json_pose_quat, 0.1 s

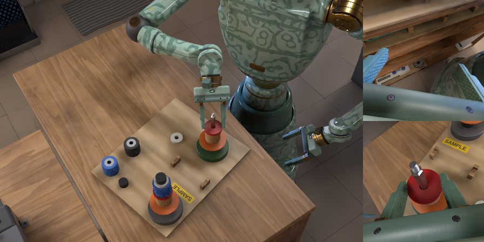R 491 -13 1009, 65 38 -66, 51 -86 0, 52. L 291 203 737, 35 -70 -63, -91 -42 -4, 110. Base. Camera 1275 352 2196, -51 -31 -80, -48 88 -4
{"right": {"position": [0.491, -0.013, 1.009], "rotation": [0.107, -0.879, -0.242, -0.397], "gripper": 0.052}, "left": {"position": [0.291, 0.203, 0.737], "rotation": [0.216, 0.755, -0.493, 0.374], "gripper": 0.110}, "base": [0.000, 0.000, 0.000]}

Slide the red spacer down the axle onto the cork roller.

{"right": {"position": [0.491, -0.013, 1.006], "gripper": 0.042}}
